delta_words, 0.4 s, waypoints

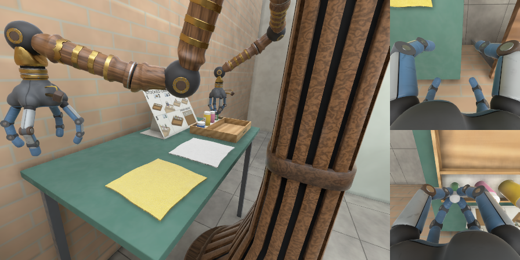R 176 280 1340, 1 100 0, -96 0 -27, 20, tips 0 -20 178, 19 0 179, 0 20 178, -21 0 179. L -442 217 519, 0 100 0, 26 0 -96, 130, tips 0 75 179, 74 0 179, 0 -75 179, -74 0 179. Base. Camera 378, 1 31 95, 100 -4 0

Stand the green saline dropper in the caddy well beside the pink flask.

R down 6 tipaway 0 open 1t500499500i501500500m500501500r499500500 L left 1 near 1 tipaway 0 close 1t500500501i500500500m500500500r500500500 B500500500
